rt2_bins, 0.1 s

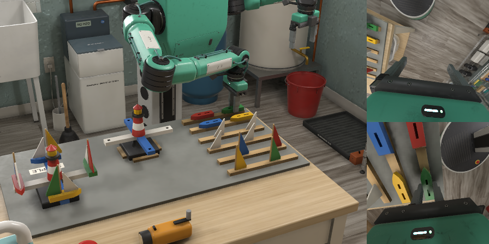R 421 -43 882, 0 -1 -100, -97 25 -1, 25. L 470 263 1094, 0 1 -100, 0 100 1, 110. Base. Camera 1748 -1349 1833, -68 55 -48, 62 78 1

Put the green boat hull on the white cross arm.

0 127 128 130 128 128 128 254 128 128 128 128 128 128 0 128 128 128
